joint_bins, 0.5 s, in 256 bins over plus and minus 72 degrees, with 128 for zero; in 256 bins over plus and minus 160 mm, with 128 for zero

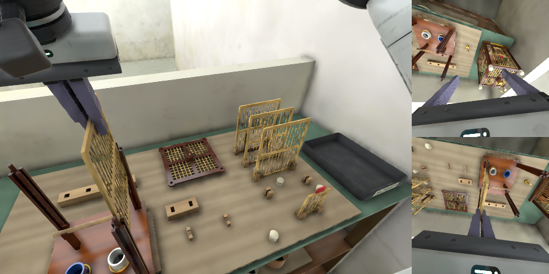R joints 130 8 -97 87 108 -89 82, 464 16 411, 37 -3 -93, 8 100 0, 4. L joints 142 82 -90 129 101 -114 65, 341 383 430, 47 18 -87, -35 94 0, 128. Torso joints 405. Base. Head -25 37. Camera 149 -37 588, 72 -34 -60, -42 -91 0

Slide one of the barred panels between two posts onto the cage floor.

116 129 118 146 114 143 144 11 128 128 128 128 128 128 128 255 128 128 128 128 128 128
